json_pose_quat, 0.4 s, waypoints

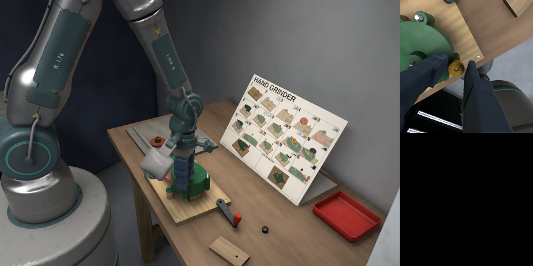R 338 -177 111, -12 -5 -99, -93 -33 13, 31. Base. Camera -213 -674 759, 66 52 -54, 62 -78 1
{"arm": {"position": [0.338, -0.177, 0.111], "rotation": [0.053, 0.816, -0.574, -0.035], "gripper": 0.031}, "base": [0.000, 0.000, 0.000]}

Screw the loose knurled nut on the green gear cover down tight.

{"arm": {"position": [0.348, -0.183, 0.110], "rotation": [0.069, 0.984, -0.165, -0.006], "gripper": 0.010}, "base": [0.000, 0.000, 0.001]}
